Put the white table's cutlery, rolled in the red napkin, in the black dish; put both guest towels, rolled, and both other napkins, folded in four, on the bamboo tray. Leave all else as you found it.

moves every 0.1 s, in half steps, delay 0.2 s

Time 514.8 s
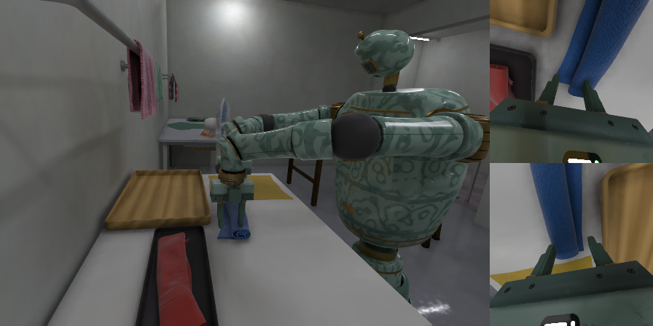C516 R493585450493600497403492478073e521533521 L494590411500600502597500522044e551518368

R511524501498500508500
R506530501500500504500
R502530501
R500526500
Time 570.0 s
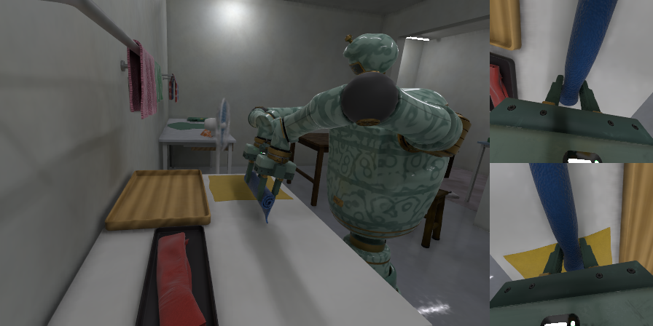C516 R511579468481598494404480478031e517526544 L519578431479598497595521522031e555501368

hold
hold
B500499500
B500497500
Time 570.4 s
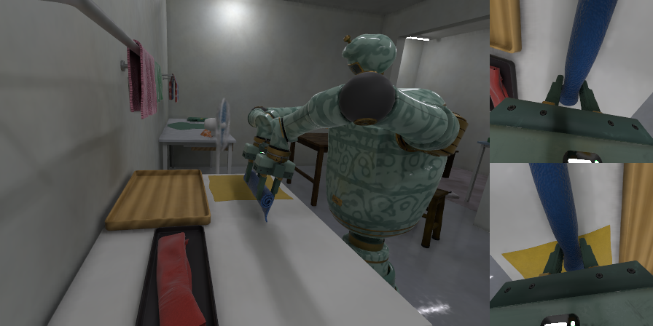C516 R511579469481598494404480478031e517526545 L518578432479598497595521522031e555501369

L501498503 B501496500
B501494500
B501493500
B501492500
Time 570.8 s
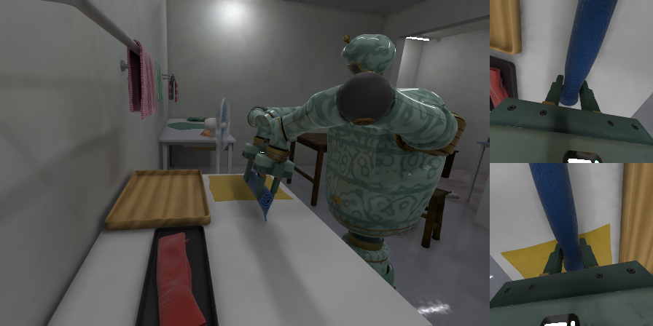C516 R510579470481598494404480478031e517526546 L518578433479598497595521522031e554501371

B501492500
B500491500
B501490500
B501489500
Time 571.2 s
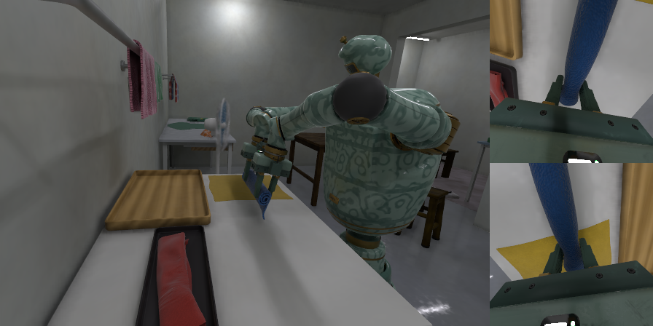C516 R509579474481598494404480478031e515526550 L517578437479598497595521522031e553501375

B501489500
B501490500
B501491500
B501492500
